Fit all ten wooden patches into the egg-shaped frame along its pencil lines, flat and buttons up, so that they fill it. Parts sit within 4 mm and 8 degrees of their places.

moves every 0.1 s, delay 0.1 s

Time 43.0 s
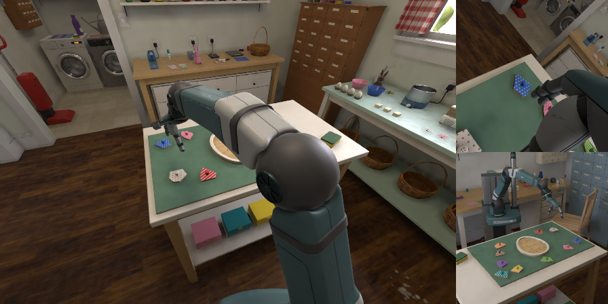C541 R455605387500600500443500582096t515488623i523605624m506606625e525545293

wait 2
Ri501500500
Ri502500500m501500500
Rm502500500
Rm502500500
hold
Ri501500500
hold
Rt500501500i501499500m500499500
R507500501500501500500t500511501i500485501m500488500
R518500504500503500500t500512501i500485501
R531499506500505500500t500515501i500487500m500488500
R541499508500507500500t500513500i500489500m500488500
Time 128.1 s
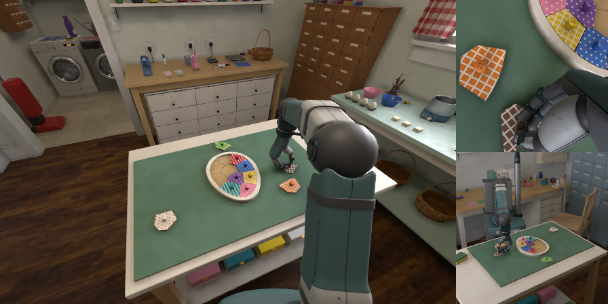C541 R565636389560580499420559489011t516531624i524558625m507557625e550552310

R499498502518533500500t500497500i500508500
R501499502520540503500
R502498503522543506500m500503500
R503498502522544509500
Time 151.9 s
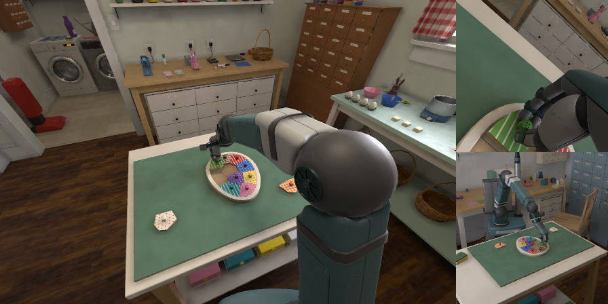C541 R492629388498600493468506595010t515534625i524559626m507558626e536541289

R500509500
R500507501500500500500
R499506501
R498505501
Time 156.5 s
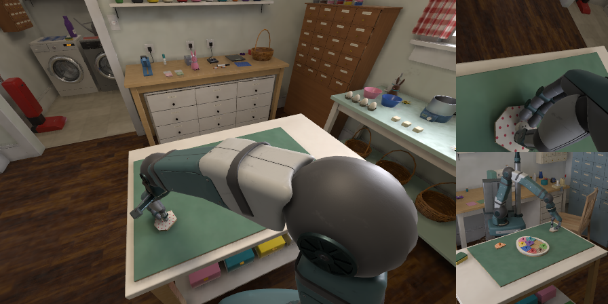C541 R452635329522596483424527558013t515533625i524560626m507561626e529539275

Rm500499500
Rt500505498i499500499m500499499
Rt500506498
hold
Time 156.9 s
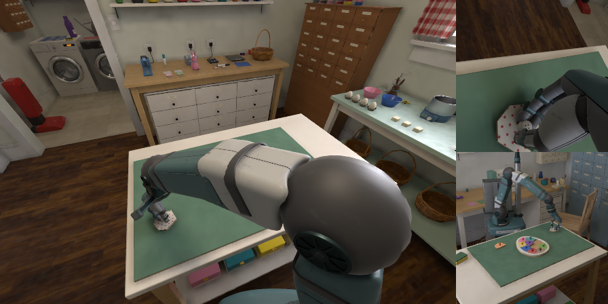C541 R452636329522596483424527558011t515532625i524558626m507558625e528539276

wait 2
R501500501500501500500
R502498502498505501500
R505496505497512502500
R509495510494522504500
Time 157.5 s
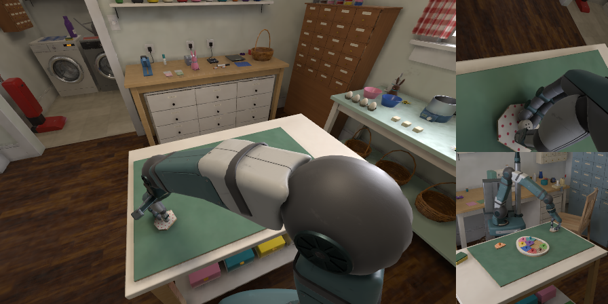C541 R452636329521596482425528560011t515533624i524559625m507559625e528539276

R513495514491532505500
R516496517488540505500
R518497518487543504500
R519498519486544502500
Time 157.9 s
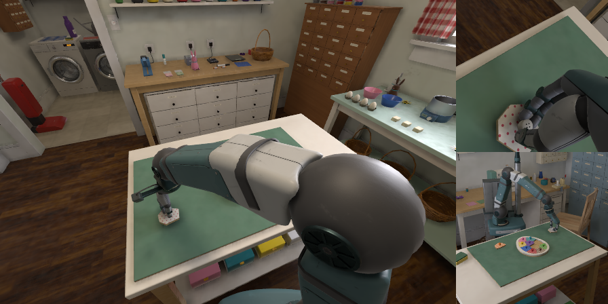C541 R456634334503594465455533583011t515534624i524559625m507559625e531539276

R519499519485545500500
R519499518485545498500
R519497517485545496500
R518497515486545494500
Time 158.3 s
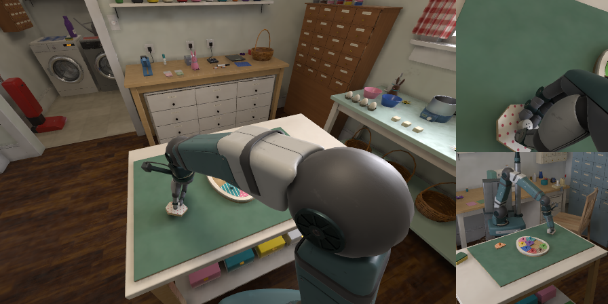C541 R462633340475585453511550586011t515534624i524559625m507559625e531539279

R517497515486545493500
R517499514487544491500
R516499514488544489500
R515501513489544487500
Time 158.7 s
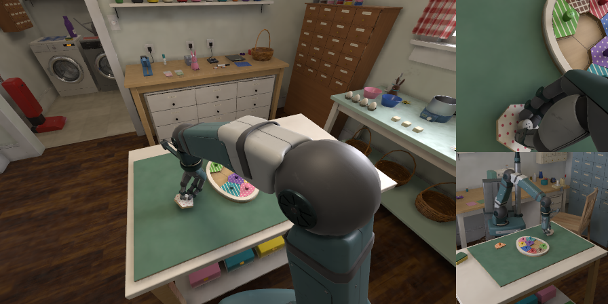C541 R469632347455580460563560549011t515534624i524559625m507559625e528541285

R513502512491542486500
R511502510494536487500
R508503508496528489500
R503505503498516493500
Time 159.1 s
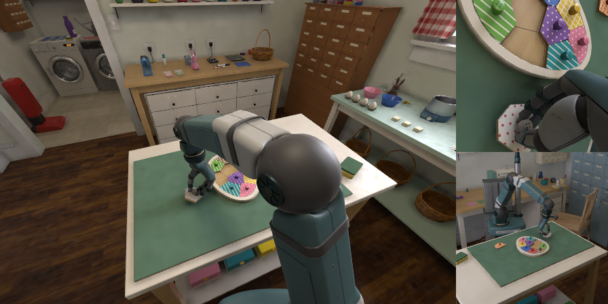C541 R475632353452585479587549496011t515534624i524559625m507559625e524545293

R499508500499507497500
R497508498
R497507497500500500500
R498505498
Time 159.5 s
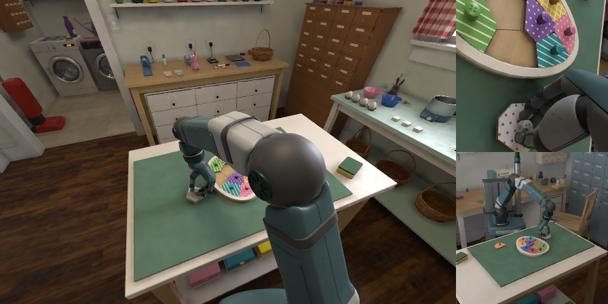C541 R475635354455588484589543482011t515533625i524558625m507559625e522547296

hold
hold
Rt501503500m500499500
R500500500500498501500t500501500m500500501
R501498501501492504500t500498500i500502500m500502500
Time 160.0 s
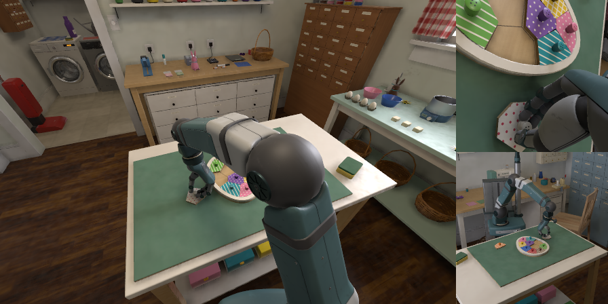C541 R475636353455588484589543482011t515532625i524558624m507559625e522547295

R502497502504484508500t500496500i500505500m500504500
R503497502507474513500t500493499i500508500m500509499
R502498502511465515500t500495500m500507500
R500500503516459516500
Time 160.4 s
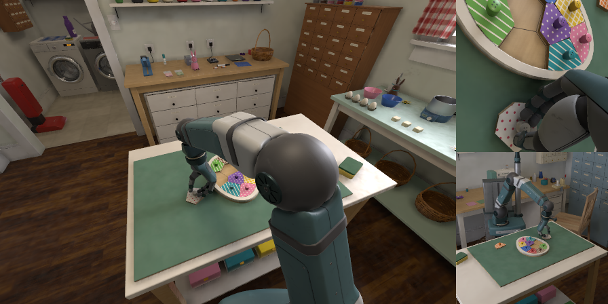C541 R475635354450583478585552503019t515528625i524562625m507563625e525545292

R499500503520456514500
R498500502522454511500t501501500i500501501
R497500501524454507500
R497499500525454503500m500503501
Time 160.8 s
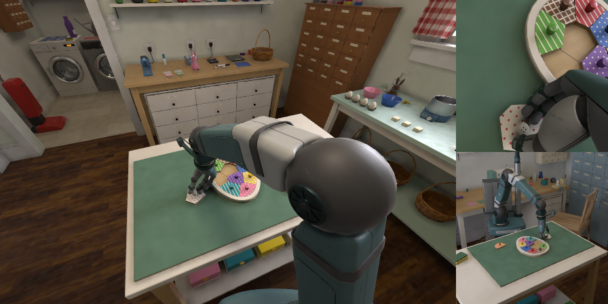C541 R475635354451581467552557563026t515526625i524567625m507565625e532540283

R496499499525455499500
R495499498524455495500
R494500497523455492500
R494501496521457489500m500499500
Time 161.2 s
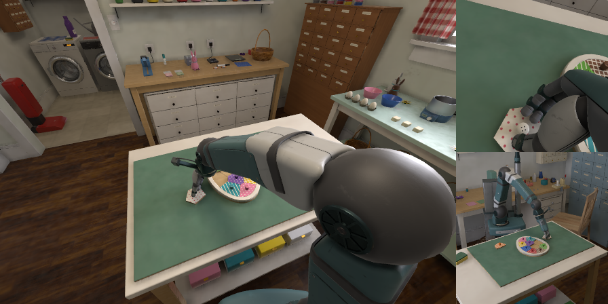C541 R474635354469590470505533594026t515526625i524567626m507568626e537538276

R495502496518461487500
R496502496513469488500
R497502497508478491500
R498501498504488495500
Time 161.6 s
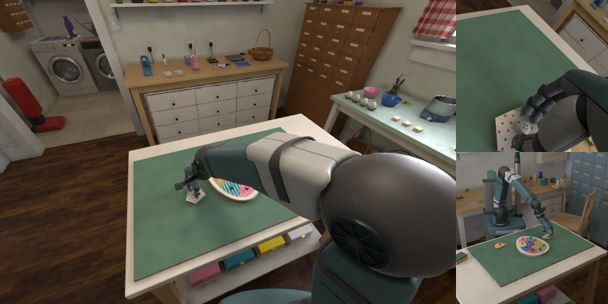C541 R473636354500599489448509585026t515526625i524567626m507567626e537538275

hold
R500500500
hold
Rt500506500i500494500m500494500
hold
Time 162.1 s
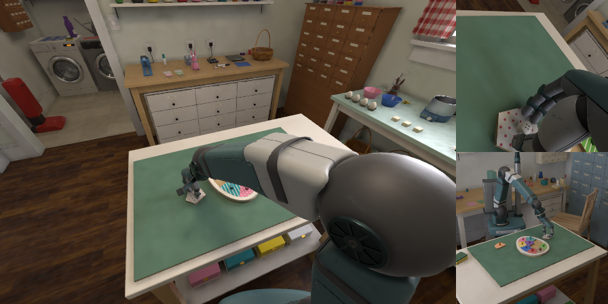C541 R473636353505600493440509580026t515526625i524567626m507567626e537538275

Rt500506500i500493500m500494500
Rt500505500i500493500m500494500
Rt500505500i500493500m500494500
Rt500503500i500493500m500494500
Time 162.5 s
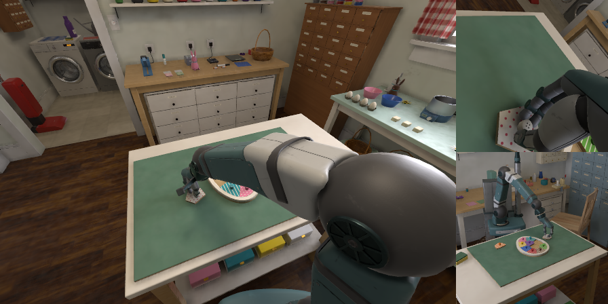C541 R473636353505600493440509580012t516533625i524560626m507560626e537538275

Rt500504499i499498499m500498499
hold
hold
Ri500499499
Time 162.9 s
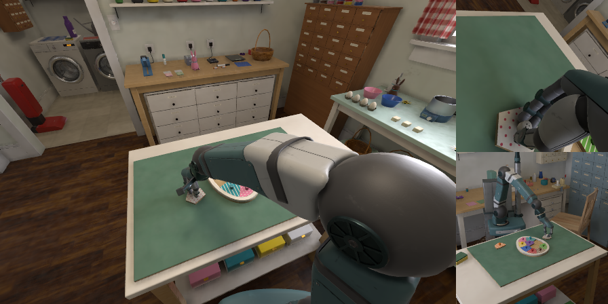C541 R473636353505600493440509580010t515533625i524557626m507558626e537538275

hold
hold
R500499501
R500493501
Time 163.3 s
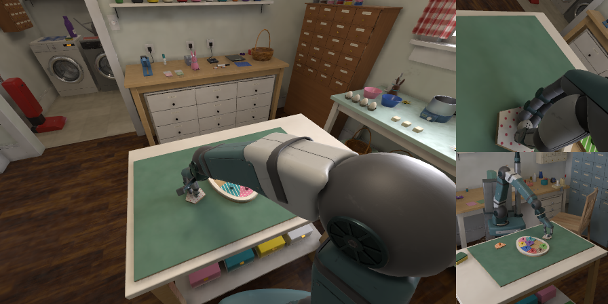C541 R473636353505600493440509580010t516534625i524558626m507559626e537538275

R501487501
R508481506500502500500
R516478515500505500500
R527483526500509500500
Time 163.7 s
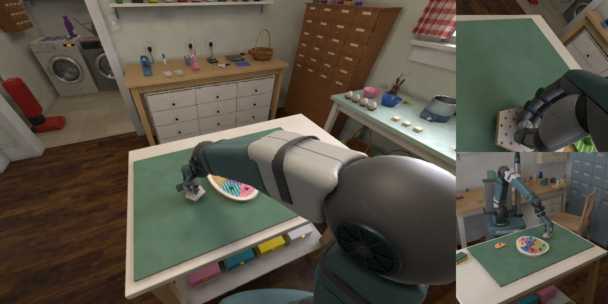C541 R474631355505600493441509580010t516534625i524558626m507559626e538537273

R536490535501512501500
R542496541501514501500
R544498542501514500500
R543500539500512500500
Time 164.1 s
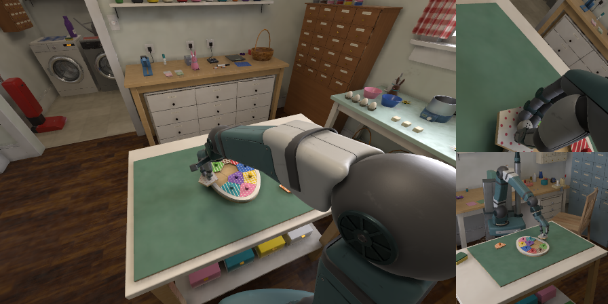C541 R487626367503600493455508589010t515534625i524558626m507559626e540537275

R539501535501510500500
R530501527501508500500
R522500519501506500500
R513500510
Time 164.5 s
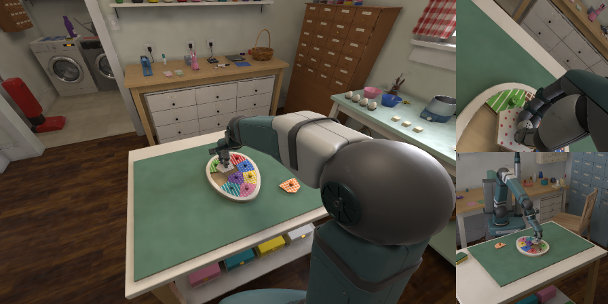C541 R501626381502600493469507595010t515534625i524558626m507559626e540539281

R506500504
hold
hold
hold
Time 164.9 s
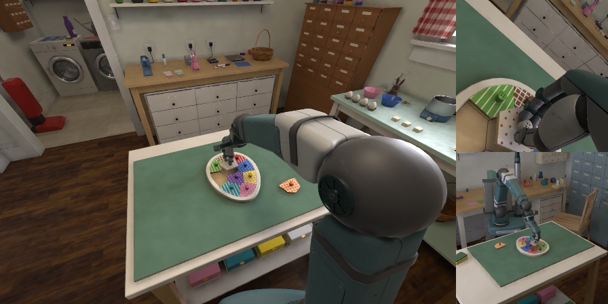C541 R504626384501600493471507595010t516534625i524558626m507559626e540539283

hold
R501506500499501500500
R501512500498501500500
R500514500
R500511500
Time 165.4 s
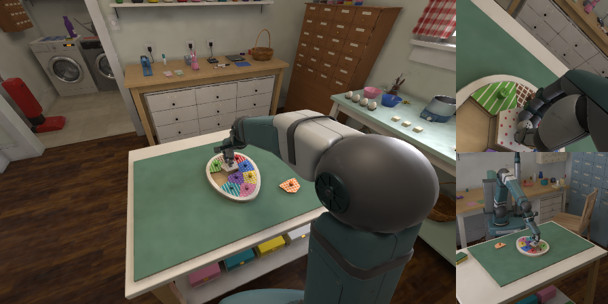C541 R505629384501600492472508596010t516534625i524558626m507559626e540539284

R500508499
R501507500
R501506500
R501505500
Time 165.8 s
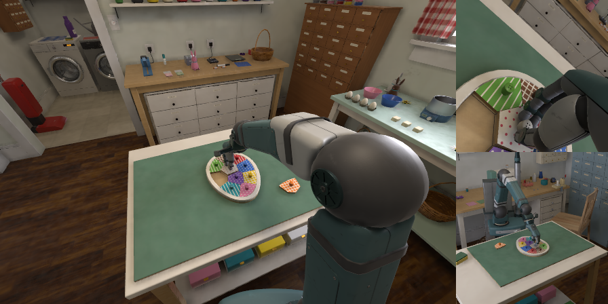C541 R505633384502600492472509596010t516534625i524558626m507559626e539540286

R500503500
hold
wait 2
Rt500502499m500499499
Rt500499500i500499500m500499500
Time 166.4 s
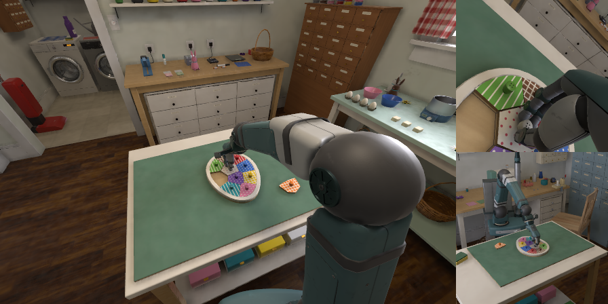C541 R505634384501600492472508596010t515534625i524558626m507559626e539540286

Rt500498500i500502500m500502500
Rt500496500i500505500m500505500
Rt500492500i500510500m500509500
Rt500495500i500508500
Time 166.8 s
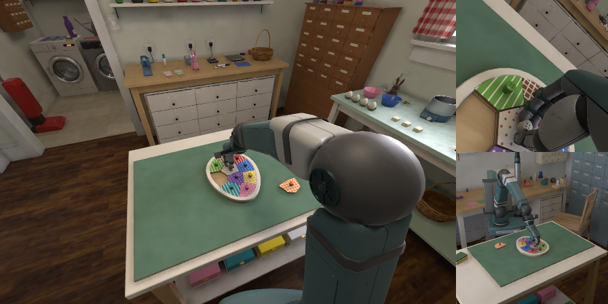C541 R505634384502600492472508596013t515532625i524559626m507560626e539540286

Ri500504500m500504500
Rm500500499
Rt500501500
hold
R501496500
R501490500
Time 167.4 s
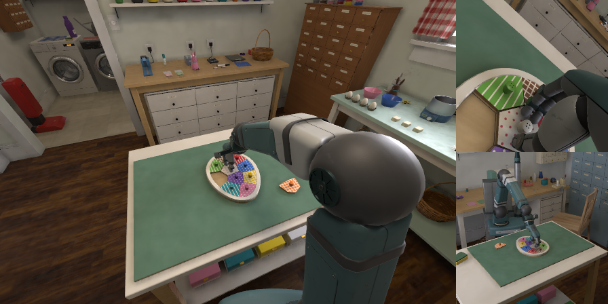C541 R505634384502600492472508596025t515527625i524567626m507566625e539540286

R505485498500501500500
R513483496499503500500
R526486492498505500500
R538491489498507499500
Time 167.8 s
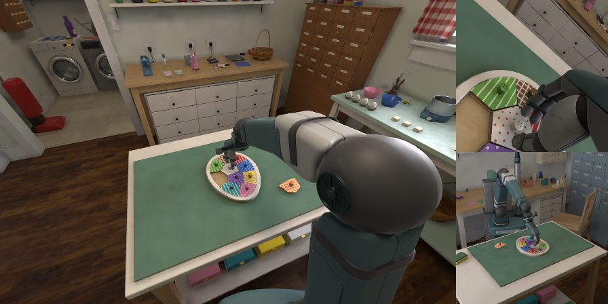C541 R506630383501600491473509596024t515527625i524567626m507566625e541539283

R546496486496509499500
R550499484495510499500
R551500485494511499500
R552500485493511499500
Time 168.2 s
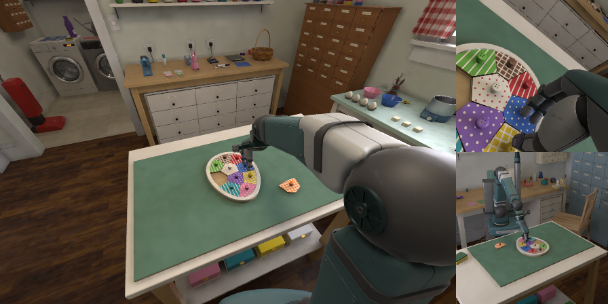C541 R524627377501599486486514598024t515527625i524567626m507566625e544537276

R553500485493512499500
R554500485494512499500
R553501485495512500500
R550504485495512500500
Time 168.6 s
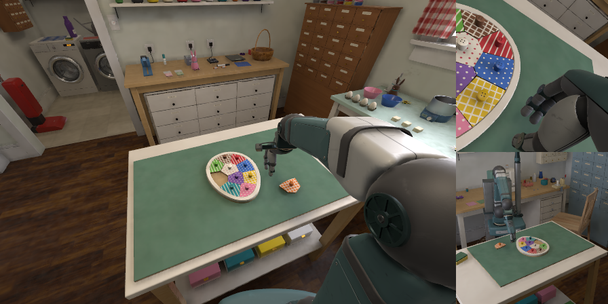C541 R545626371499597478503522597024t515527625i524567626m507566625e547537272

R542508488496510500500
R531512491498507500500
R519511495499504500500
R509506497
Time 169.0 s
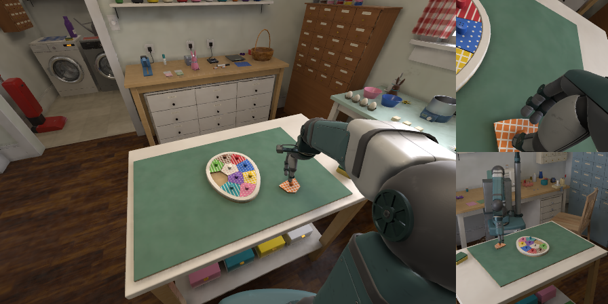C541 R561629366495596473517527595024t515527625i524567626m507566625e548537271

hold
R502500500
hold
hold
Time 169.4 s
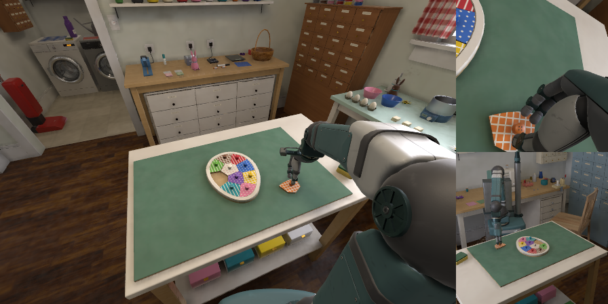C541 R563631365495596473518528594024t515527625i524567626m507566625e549537272

R500506500t500507500i500494500m500496501
R500512500
R500514500t500507499i500494499m500495500
R500511500t500506499i500493499m500494499
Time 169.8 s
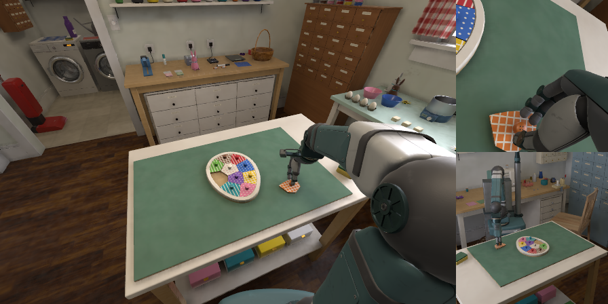C541 R563633365495596473518528594017t515532625i524563626m507564626e549537273

R500506500t500501500i500494500m500494500
R500504500i500498501m500495500
Rt500504499i499500500m500500499
hold
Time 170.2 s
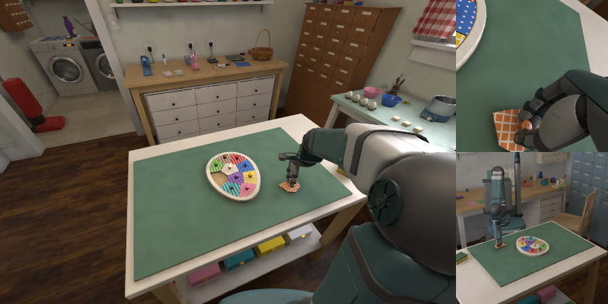C541 R563636365495596473518528594011t515532625i525557626m507558626e549537274

Ri499500499m500501499
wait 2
R500500500500499500500
R499498500500494498500
R498496501500488496500
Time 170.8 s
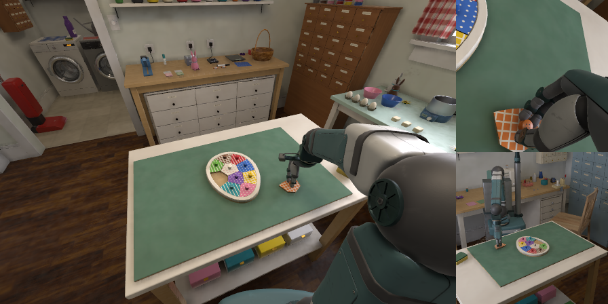C541 R563636365495596473518528594011t515533625i524559625m507560625e549537274

R496495501499477492500
R494495500497467489500
R492496499495459487500
R491497499493456487500
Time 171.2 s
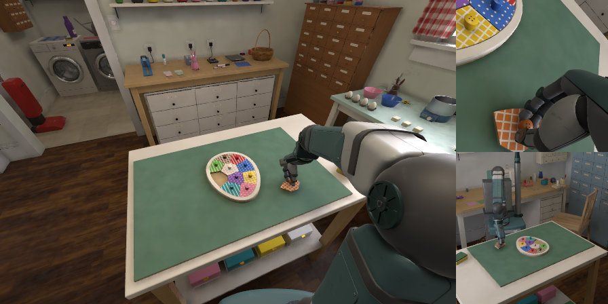C541 R562634365514595472491529595011t515534625i524559625m507560625e549537274

R492499499492460489500
R494501499493466491500
R497503499495478494500
R500506499497489497500
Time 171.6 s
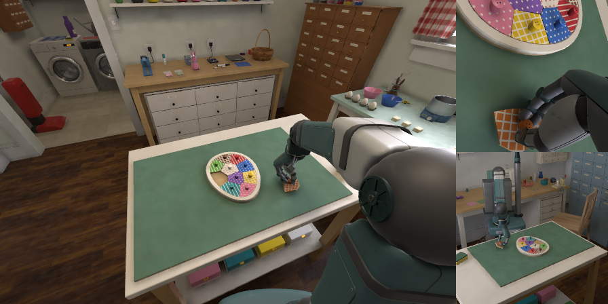C541 R560634365545587481445544571011t515534625i524559625m507560625e548537276

R502507499498496499500
R504507500
hold
hold
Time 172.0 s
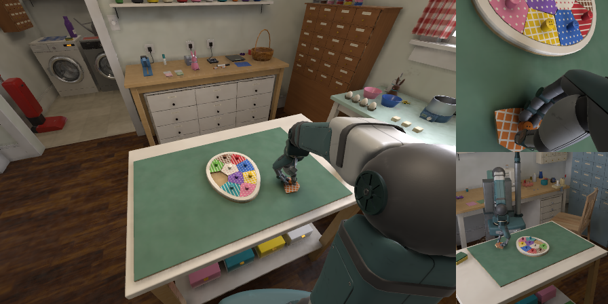C541 R561636365548586482441546566012t514532625i523557625m507560625e548538278

hold
R501501499
R501501499500500500500t501504499
Rt500501500
R501500499501501500500t500499500i500501500m500501500
R501497500503506501500t500496500i500503500m500503500
